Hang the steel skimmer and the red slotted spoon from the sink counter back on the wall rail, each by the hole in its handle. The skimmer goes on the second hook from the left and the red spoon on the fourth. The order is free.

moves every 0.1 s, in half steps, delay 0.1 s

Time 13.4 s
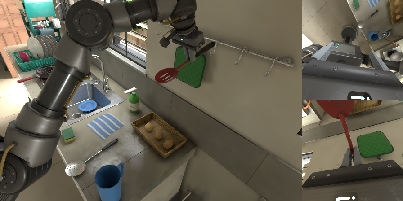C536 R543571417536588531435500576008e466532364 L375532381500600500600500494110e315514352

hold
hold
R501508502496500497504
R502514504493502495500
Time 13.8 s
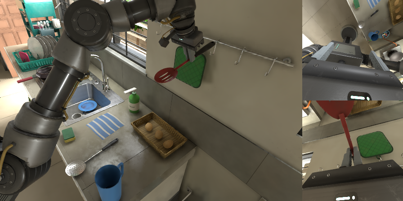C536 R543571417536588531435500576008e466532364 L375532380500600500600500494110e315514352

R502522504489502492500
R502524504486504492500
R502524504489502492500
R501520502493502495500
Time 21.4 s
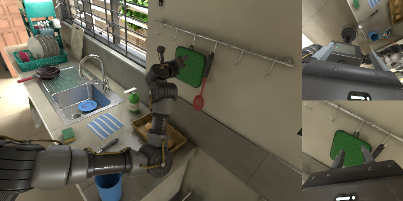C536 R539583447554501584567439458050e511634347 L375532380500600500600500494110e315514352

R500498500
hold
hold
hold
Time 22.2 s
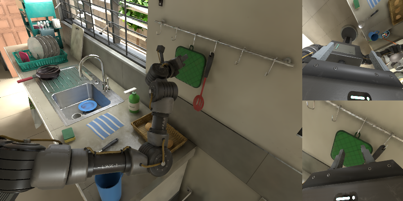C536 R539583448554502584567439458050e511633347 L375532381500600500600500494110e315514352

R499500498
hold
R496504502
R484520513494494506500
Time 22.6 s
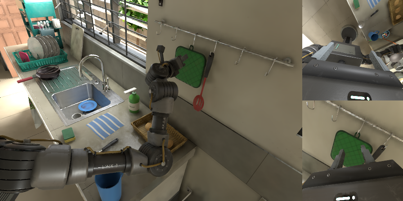C536 R539583447554502584567439458050e511633347 L375532380500600500600500494110e315514352

R468544524484490513500
R451572531473486522500
R439594535467484527500
R429610532463484532500e481474553
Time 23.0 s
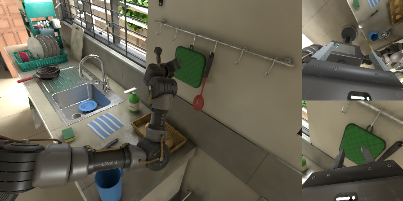C536 R532593452546517587576442471050e509633352 L375532380500600500600500494110e315514352

R425616525460488535500e495454537
R428610514459494534500e511434517
R436598503463498529500e521422497
R436596499467502527500e519420494
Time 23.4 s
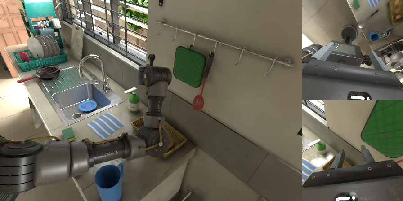C536 R518616457533548581589456490050e508625359 L375532381500600500600500494110e315514352

R432600496468508529500e511424503
R426604495470514528500e497434520
R422606490471520527500e489446531
R420606487475526525500e481458540
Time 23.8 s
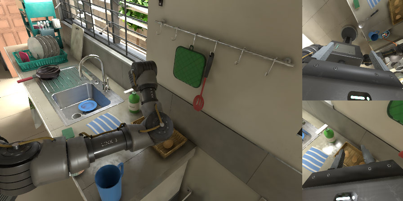C536 R504636457527569567596472490050e510611360 L375532380500600500600500494110e315514352

R417604481479528525500e472470545 Le502500499
R414604476483530523500e467476548
R412602473484530520500e463478554
R410594472487530518500e457474555
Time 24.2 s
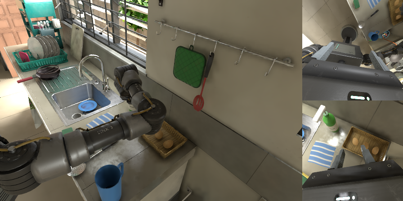C536 R487657453526582552596486474050e505604369 L375532380500600500600500494110e315514352

R405592472491528516500e452474558
R404590470493528513500e444478560
R404586466495526512500e435474565
R406582458497524511500e430474563
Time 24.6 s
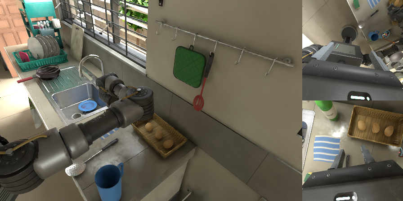C536 R468675448527587542590493456050e496599380 L375532380500600500600500494110e315514352

R409580449496524509500e421480564
R414578442498524508500e422504558
R418574438499522507500e424524553
R427566437499518507500e428528548
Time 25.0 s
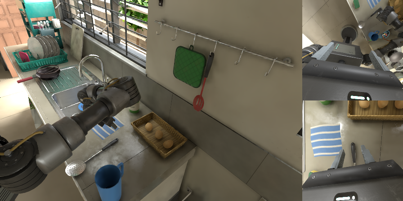C536 R451691438528589536582498442050e481596393 L375532380500600500600500494110e315514352

R442552443500514504500e436522537
R455540451499512503500
R469528464499508503500
R480518477498506501500
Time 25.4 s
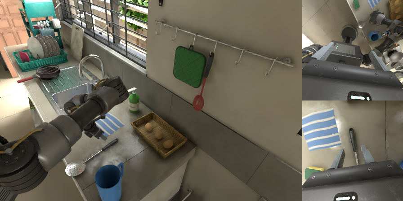C536 R439701427529590533576500435050e468602401 L375532381500600500600500494110e315514352

R492508489500502500500
hold
hold
hold
hold
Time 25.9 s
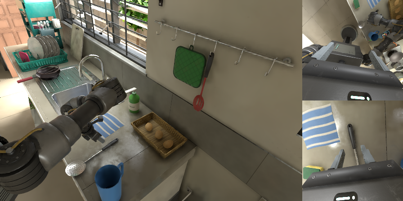C536 R438703425529590533575500434050e465604403 L375532380500600500600500494110e315514352

R494516494
R489534488
R486552483
R486562483
R486568483
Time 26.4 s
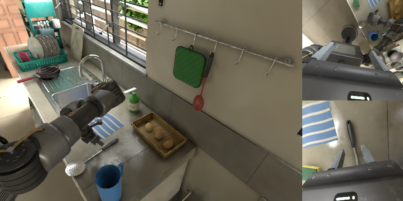C536 R436709423529590533575500434050e463609403 L375532380500600500600500494110e315514352

R488568486
R493560490500498500500
R494550494
R498536496
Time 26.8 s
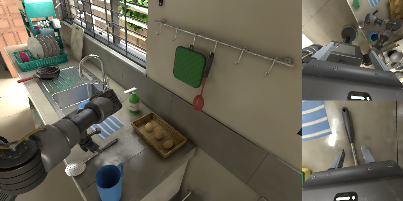C536 R433722420529590533575500434050e460620403 L375532381500600500600500494110e315514352

R498526496
hold
R500504500
hold
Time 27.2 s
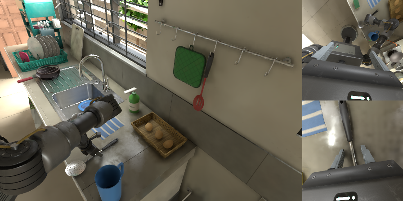C536 R433728420529590533575500434050e459625402 L375532380500600500600500494110e315514352

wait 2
R500500500500500500460
R500500500500500500460
R500500500500500500460
R499500498500500500464
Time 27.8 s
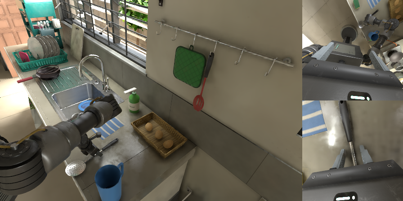C536 R433728420529590533575500434036e459625402 L375532380500600500600500494110e315514352

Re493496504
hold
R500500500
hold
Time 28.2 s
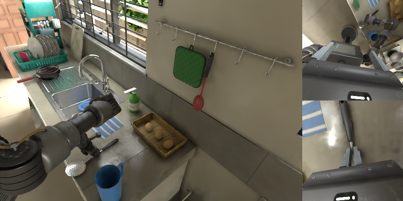C536 R433728420529590533575500434008e459624403 L375532380500600500600500494110e315515352

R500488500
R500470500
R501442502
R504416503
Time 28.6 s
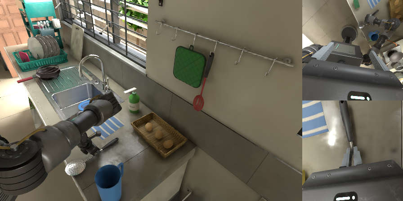C536 R433726420529590533575500434008e459623403 L375532381500600500600500494110e315515352

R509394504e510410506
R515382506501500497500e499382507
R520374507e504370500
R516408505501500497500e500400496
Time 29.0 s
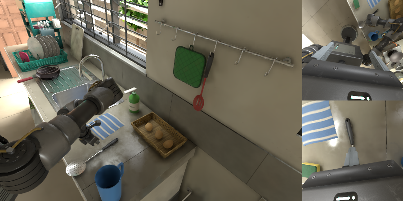C536 R435703421529590534576500435000e461606404 L375532380500600500600500494110e315514352

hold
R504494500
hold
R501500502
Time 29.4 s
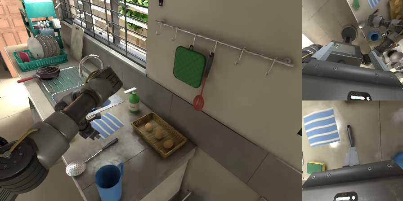C536 R437694421530589534576500435000e461593404 L375532380500600500600500494110e315514352

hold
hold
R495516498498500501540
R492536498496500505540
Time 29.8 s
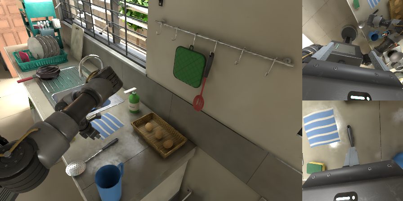C536 R437695421530589534576500434000e461593404 L375532380500600500600500494110e315514352

R489558497494500506540
R490568499492500507537
R489576497492500507500
R489574497493500508500
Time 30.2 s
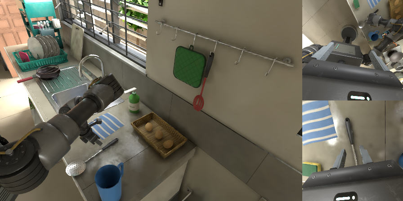C536 R435705421527591530575500434042e462601404 L375532380500600500600500494110e315514352

R492572498e515570490
R495568498e508572489
R496562497500500500500
R497550499e498550492
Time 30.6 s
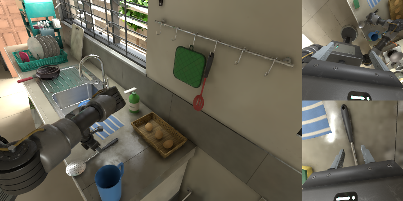C536 R434721421524593527575500434050e464615402 L375532380500600500600500494110e315514352

R498538501e508542489
R499526498e509534488
R499514498
hold
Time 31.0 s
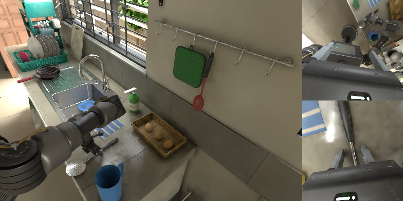C536 R433728421524593527575500434050e464624401 L375532381500600500600500494110e315514352

hold
hold
hold
R500498500500500500460
R500498500500500500460
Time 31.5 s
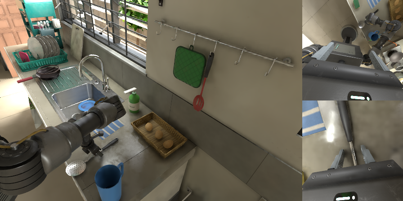C536 R433729421524593527575500434050e464624400 L375532381500600500600500494110e315514352

R500500500500500500460
R500500500500500500461
hold
hold
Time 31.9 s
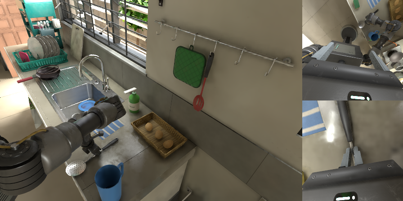C536 R433729421524593527575500434010e464624400 L375532380500600500600500494110e315514352

hold
hold
R500488500
R500470500
R501442502
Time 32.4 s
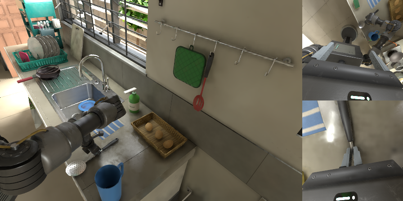C536 R433728421524593527575500434008e465624400 L375532380500600500600500494110e315514352

R505416502
R508394502
R514380504502500499500e510390506
R522374506e509376500
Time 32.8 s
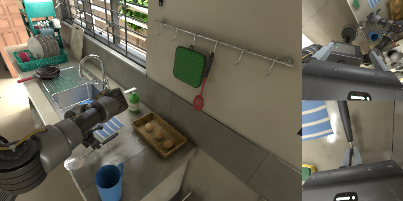C536 R434713421523593528576500435008e468613401 L375532381500600500600500494110e315514352

R527370508503498496500e508362489
R531374511e518372474
R535372510503500496500e527386462
R539376513503500496500e531396453
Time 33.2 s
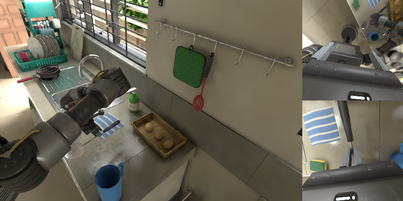C536 R438691422524592529576501435008e470587399 L375532381500600500600500494110e315514352

R543376516504498495500e527390444
R547376515e528396435
R548378517504500495500
R551380518504500495500
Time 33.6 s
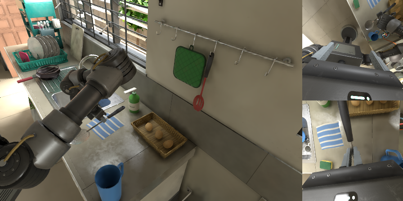C536 R448663425526591532577500436008e477566387 L375532381500600500600500494110e315514352

R554382520504498495500e526428427
R558382523506498494500e521430425
R558384523506498494500e519444430
R560386522506500494500e521460438
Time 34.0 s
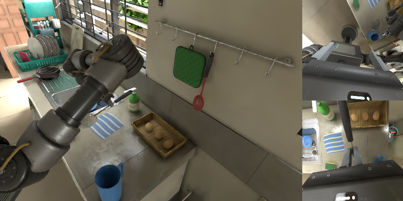C536 R459639429528589535578500437008e483552372 L375532381500600500600500494110e315514352

R564386525506500494500e517466443
R564390526506498494500e512472450
R565390528508498493500e507474458
R567390532508498493500e501474465
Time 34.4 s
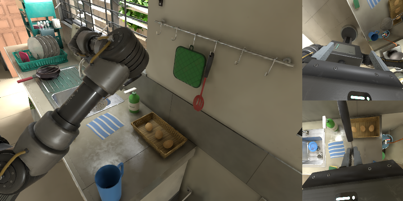C536 R471616434531587539578500438008e486545361 L375532380500600500600500494110e315515352

R567392532508498493500e495476473
R571392534510498493500e489476481
R572396536510498493500e483476489
R572400540510498493500
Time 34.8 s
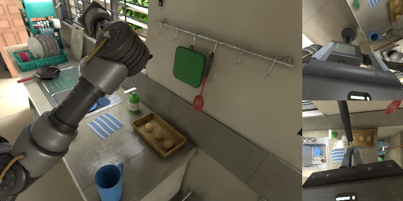C536 R485594440533584544579500439008e486540355 L375532380500600500600500494110e315514352

R572408545508500493500
R569424547506500494500
R561448544
R547468540
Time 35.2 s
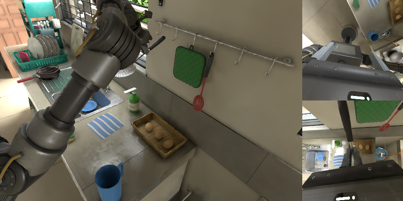C536 R498578447535581547580500440008e480537357 L375532380500600500600500494110e315514352

R533488532
R520498521
R509500509
hold
